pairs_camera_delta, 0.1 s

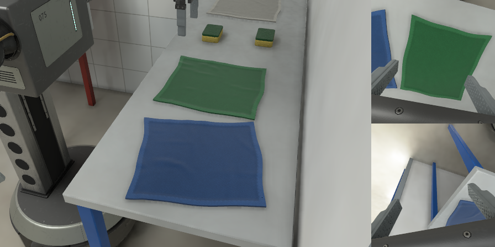R -315 127 564, 35 70 62, -29 -55 78, 110. L 7 -277 949, 0 77 64, 28 -61 74, 110. Camera 1446, 0 -77 -64

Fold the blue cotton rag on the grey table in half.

R: position x=-3 y=+25 z=+18 rotation rx=-3.0 ry=-6.0 rz=-10.8 | L: position x=+0 y=+0 z=+0
